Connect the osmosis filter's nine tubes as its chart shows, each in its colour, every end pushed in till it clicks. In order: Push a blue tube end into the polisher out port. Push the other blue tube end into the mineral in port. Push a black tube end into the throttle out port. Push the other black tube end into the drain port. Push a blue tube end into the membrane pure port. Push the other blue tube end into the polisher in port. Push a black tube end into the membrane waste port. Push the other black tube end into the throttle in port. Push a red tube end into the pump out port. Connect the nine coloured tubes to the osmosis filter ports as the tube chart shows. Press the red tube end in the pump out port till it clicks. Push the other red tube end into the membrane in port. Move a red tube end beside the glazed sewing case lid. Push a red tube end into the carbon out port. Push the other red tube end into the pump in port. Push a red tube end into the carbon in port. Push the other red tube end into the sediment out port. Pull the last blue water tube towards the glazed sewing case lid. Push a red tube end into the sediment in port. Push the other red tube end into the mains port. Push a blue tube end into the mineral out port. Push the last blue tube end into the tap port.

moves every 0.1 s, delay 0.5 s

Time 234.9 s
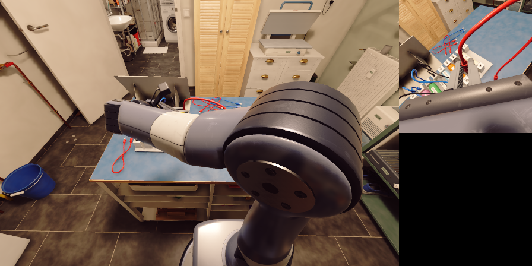C548 R489594356553550569579500439012e524531271

R498544502
R495543504
R492540508
R487536513
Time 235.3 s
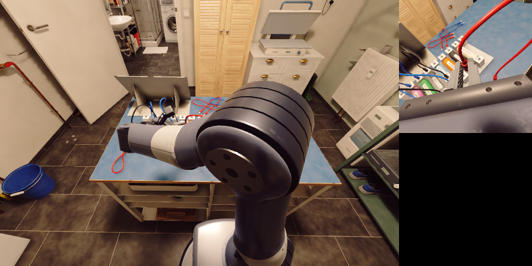C548 R490612356553550569579500439012e518534276

R482530516
R482524516
R484518515
R489512510
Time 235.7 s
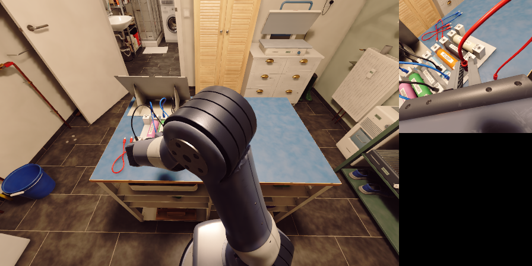C548 R488632357553550569579500439012e507539283

R494508505
hold
R500500500
hold
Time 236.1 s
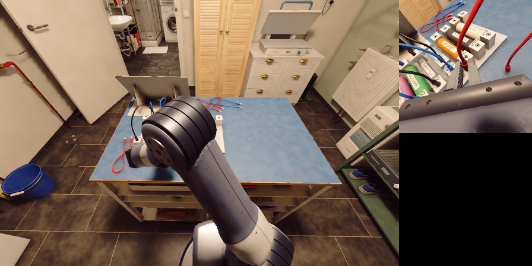C548 R481644364553550569579500439012e496549292

hold
hold
hold
R506500504
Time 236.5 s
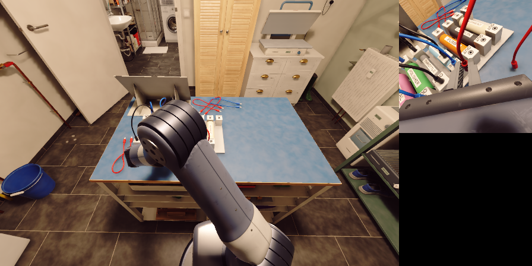C548 R478647366552550569579500439012e492553295

R512501509
R519502515
R522502519
R523503519
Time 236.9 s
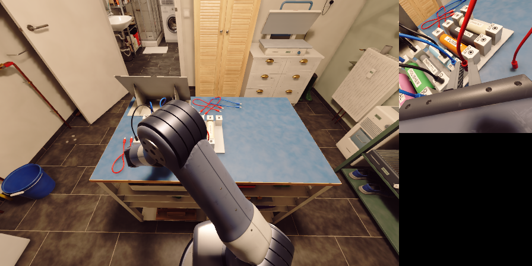C548 R478647366552550569580500439012e492553295

R521504517
R514505511
R506505504
R502503500
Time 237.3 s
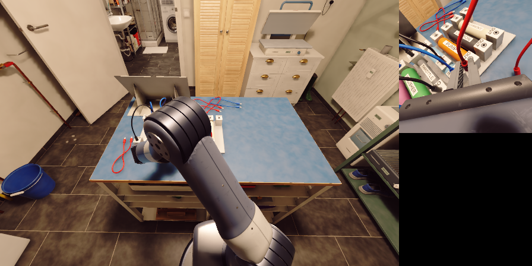C548 R483648371552550569579500439012e494553297

hold
R501499500
hold
hold
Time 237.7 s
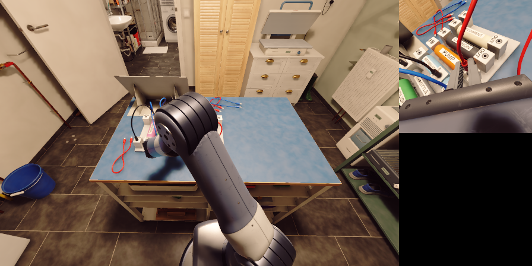C548 R490651377552551569579500439012e498553302

R501501499
R501503499
R501505500
R501505500499500500500
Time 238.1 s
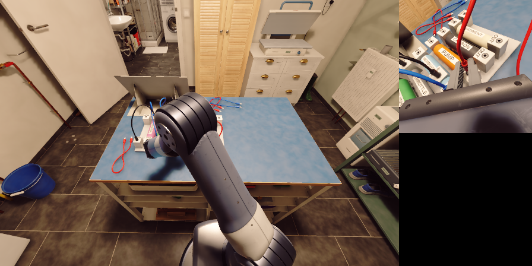C548 R490651378552550569579500439012e497554302

R501507500
R501508500
R501507500
R501508500
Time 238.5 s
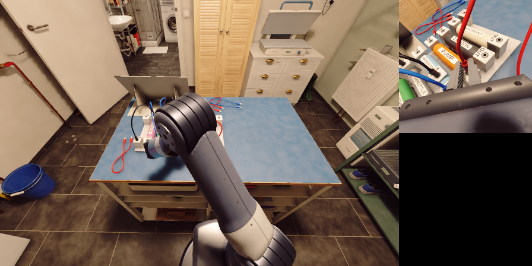C548 R491652378552550569579500439012e497554303

R501509500
R501511500
R501512500
R501511500
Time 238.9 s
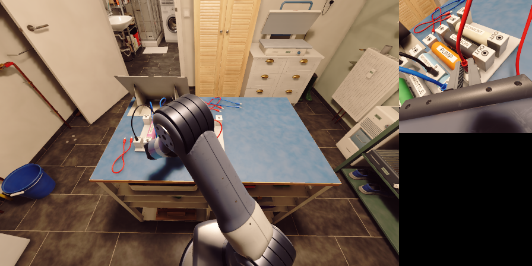C548 R490654378553550569579500439012e496555304

R501513500
R501500501499500500500
R501500501498500501500
hold
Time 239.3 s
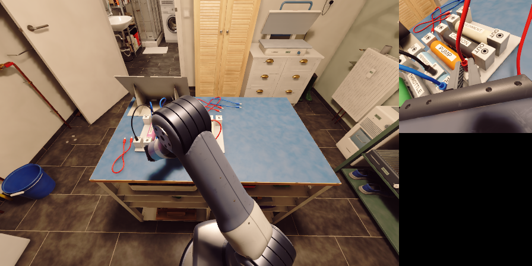C548 R490656378553549569579500439012e495557305

R501500500500499501500
hold
hold
R501500500499500501513
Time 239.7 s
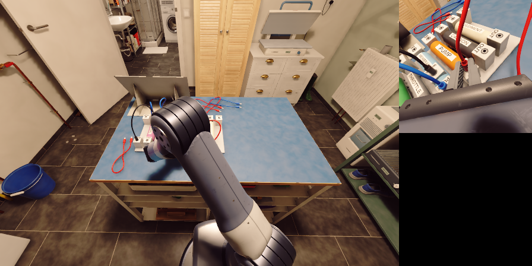C548 R490656377554549569579499439012e494557305

hold
hold
hold
hold
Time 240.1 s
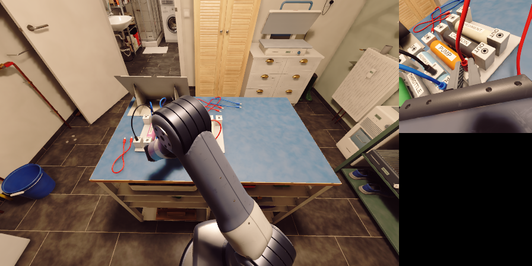C548 R490656377553550569579499439012e495557304

R499497496
R495494492
R490490485
R486486479
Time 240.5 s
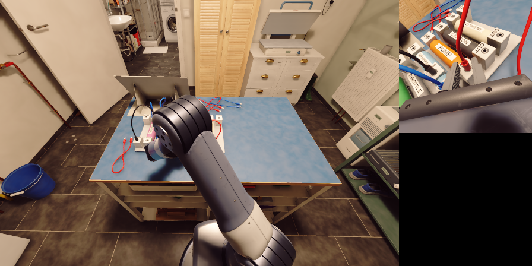C548 R490656377553551568579499439025e495557304

R484486473
R485487470
R489492473
R494496481
R498499490
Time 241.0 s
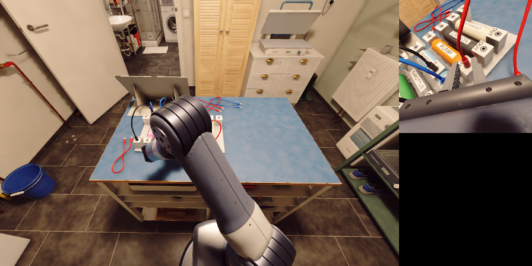C548 R488654374553550568579499439025e495555301

hold
hold
hold
R498496497498499501500
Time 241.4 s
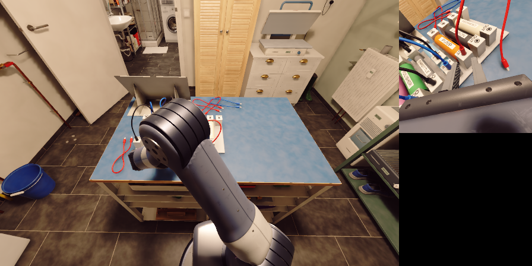C548 R481648362552550569580500439025e493551293

R496491493496498502500
R493484487493497504500
R490479482490496505500
R489474478488495506500
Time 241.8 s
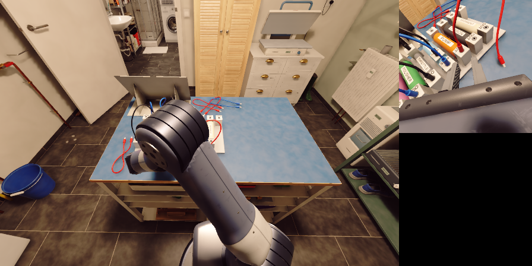C548 R481648360553550568579499439025e493551292

R491474475486494507500
R499478475485493508500
R508484478485493508500
R519495484485493507500
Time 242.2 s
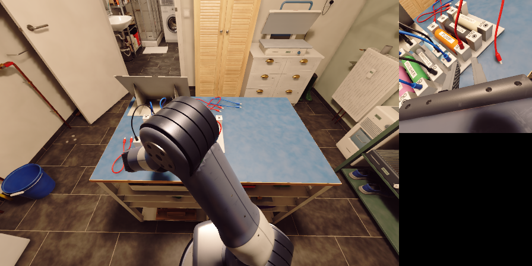C548 R478644356548558566582498442025e497547289

R527507490485493507500
R531518497485494507500
R533526502485494507500
R533531505486493507500
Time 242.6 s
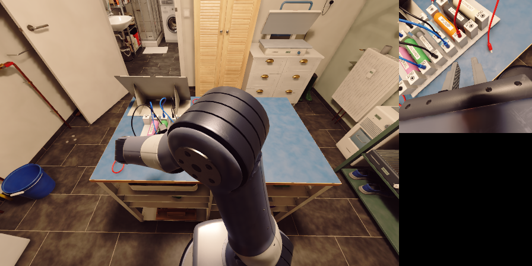C548 R475634346535575556587496451025e509537279

R532534508487493507500
R528535510488495507500
R524534510490496506500
R519530509493496504500
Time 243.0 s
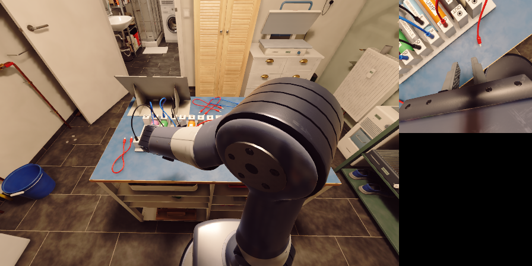C548 R487638342522589540592495461025e523532275

R514525508495497503500
R509517505
R505510503
R502505501
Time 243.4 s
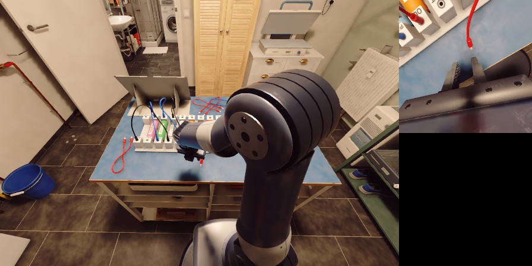C548 R499653346509597523595499470025e526533283

hold
hold
hold
R501504502
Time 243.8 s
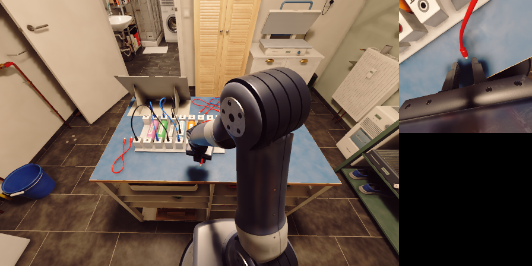C548 R505663349504598517596500473025e525537293

R502509505501500501500
R503512508
R503513509
R503511508
R502507505
